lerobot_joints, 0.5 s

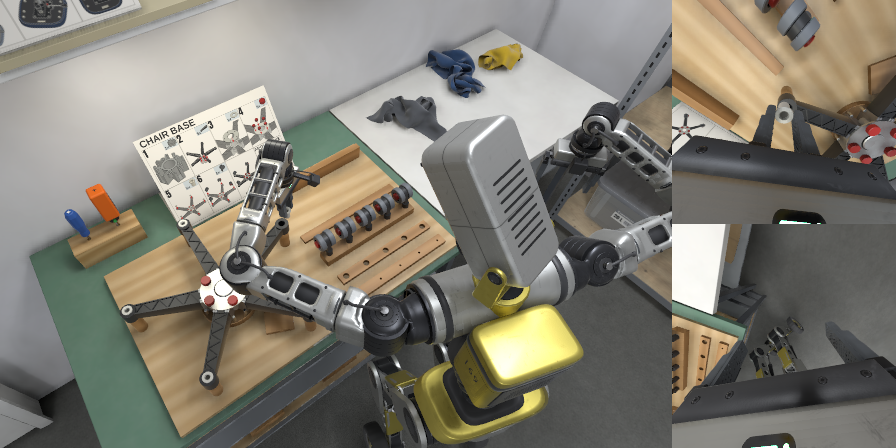R joints 134 89 -109 122 -76 111 -110, 300 -380 257, 0 0 -100, -57 -82 0, 110. L joints 86 51 -77 84 87 -100 -99, 502 309 180, 0 0 -100, -75 66 0, 24. Torso joints 375. Base. Camera -231 401 1124, 55 -18 -81, -31 -95 -1
{"right_j1.pos": 133.8, "right_j2.pos": 89.3, "right_j3.pos": -108.9, "right_j4.pos": 122.1, "right_j5.pos": -75.6, "right_j6.pos": 110.6, "right_j7.pos": -109.6, "right_grip.pos": 100, "left_j1.pos": 86.3, "left_j2.pos": 51.3, "left_j3.pos": -76.9, "left_j4.pos": 84.1, "left_j5.pos": 86.5, "left_j6.pos": -100.1, "left_j7.pos": -99.0, "left_grip.pos": 22, "t1.pos": 375.2, "forward.pos": 0.0, "left.pos": 0.0, "turn_left.pos": 0.0}

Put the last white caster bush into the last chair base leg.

{"right_j1.pos": 133.8, "right_j2.pos": 89.3, "right_j3.pos": -108.9, "right_j4.pos": 122.1, "right_j5.pos": -75.6, "right_j6.pos": 110.6, "right_j7.pos": -109.6, "right_grip.pos": 100, "left_j1.pos": 83.9, "left_j2.pos": 52.7, "left_j3.pos": -77.1, "left_j4.pos": 82.4, "left_j5.pos": 85.0, "left_j6.pos": -97.5, "left_j7.pos": -99.9, "left_grip.pos": 18, "t1.pos": 375.2, "forward.pos": 0.0, "left.pos": 0.0, "turn_left.pos": 0.0}
